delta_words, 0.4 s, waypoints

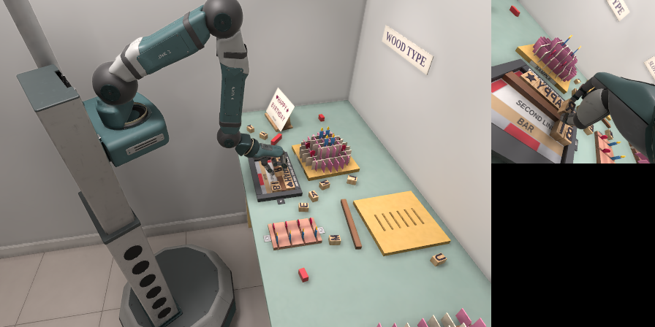R 75 754 817, 25 97 -5, 96 -25 14, 15, tips 16 27 124, 16 68 126, 7 45 62. Base. Camera 824, -4 66 75, 100 5 0

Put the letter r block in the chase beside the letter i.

R left 17 down 1 away 2 tipright 1 close 15t502519495i502482494m500500500 B500500500
